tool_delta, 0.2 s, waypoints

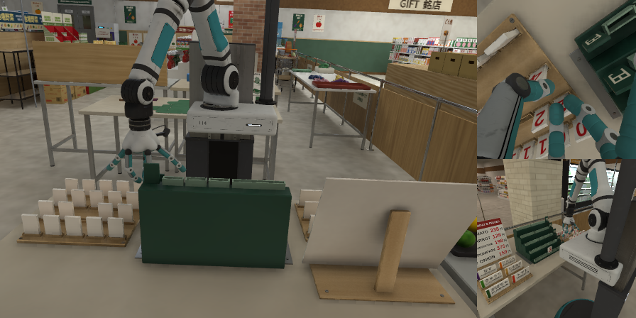R -266 414 963, 1 100 0, 0 0 -100, 17, tips 0 -17 146, 113 -36 129, 10 14 146, -10 14 146, -111 -36 131. Base. Camera 531, 1 34 94, 100 -4 0

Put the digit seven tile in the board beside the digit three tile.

R444500502500499500501t500500500i500500500m500500500r500500500l498499499
